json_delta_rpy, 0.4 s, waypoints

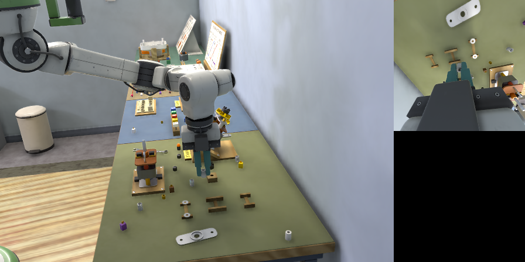R 768 -158 128, 1 0 -100, -100 6 -1, 12. Base. Camera 688 -992 608, 8 91 -40, 99 -11 -6

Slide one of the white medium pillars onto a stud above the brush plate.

{"arm": {"position": {"x": -107.1, "y": 95.0, "z": 43.2}, "rotation": {"roll": 0.0, "pitch": 0.6, "yaw": 22.8}, "grip": 0.00}, "base": {"forward": -0.1, "left": 0.0, "turn_left": 0.0}}
